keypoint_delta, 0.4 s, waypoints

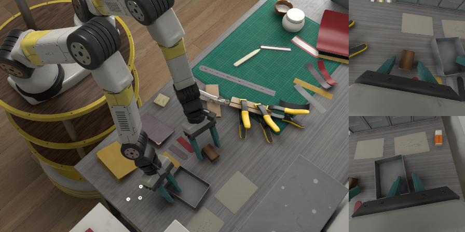R -4 1273 441, 45 84 -31, -57 0 -82, 34. L 122 1274 607, 32 85 -43, -80 0 -60, 72. Camera 1301, 0 86 51, 100 0 0

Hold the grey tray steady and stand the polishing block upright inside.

R501504500500499499500499499 L501504499500500501500500501
